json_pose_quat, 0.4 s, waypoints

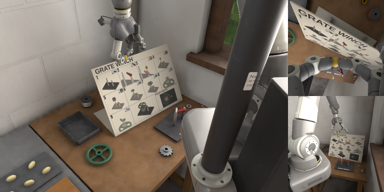R 467 348 301, 9 -3 -100, 87 -49 9, 9, tips 0 -18 157, 30 97 176, 0 14 159, -30 108 170. Base. Camera -358 339 726, 80 -7 -60, -7 -100 2
{"arm": {"position": [0.467, 0.348, 0.301], "rotation": [0.035, 0.862, 0.505, 0.032], "gripper": 0.009, "thumb": [0.000, -0.018, 0.157], "index": [0.030, 0.097, 0.176], "middle": [0.000, 0.014, 0.159], "ring": [-0.030, 0.108, 0.170]}, "base": [0.000, 0.000, 0.000]}

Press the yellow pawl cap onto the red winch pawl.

{"arm": {"position": [0.424, 0.231, 0.242], "rotation": [0.016, 0.731, 0.682, 0.015], "gripper": 0.000, "thumb": [0.000, -0.005, 0.150], "middle": [0.000, -0.008, 0.147]}}
